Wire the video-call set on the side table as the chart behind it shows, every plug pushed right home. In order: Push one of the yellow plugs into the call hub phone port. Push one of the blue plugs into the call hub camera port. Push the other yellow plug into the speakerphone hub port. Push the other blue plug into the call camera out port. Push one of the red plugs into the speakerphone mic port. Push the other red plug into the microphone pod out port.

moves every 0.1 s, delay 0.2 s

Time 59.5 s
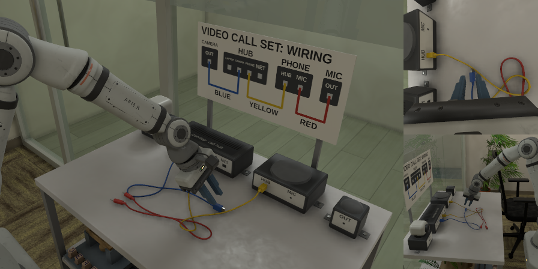C531 R510659433547588506445534424021e418551399

R499509500
R501504501
R503502503
R504502505
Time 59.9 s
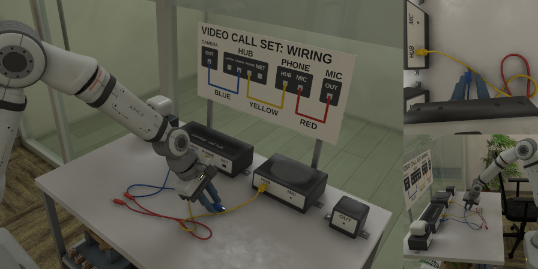C531 R510664434547588506445534424021e420552400

R504503505500501501500
R503504503
R502505502499500501500
R502504501498500501500
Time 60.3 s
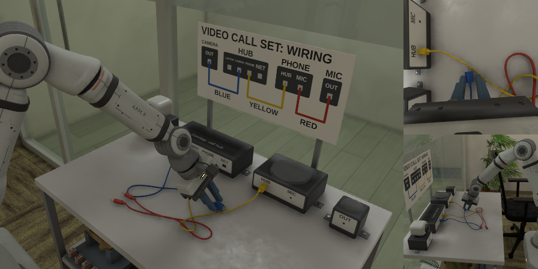C531 R512665436547588506444535425021e422553402

R501501501499500501500
hold
hold
hold
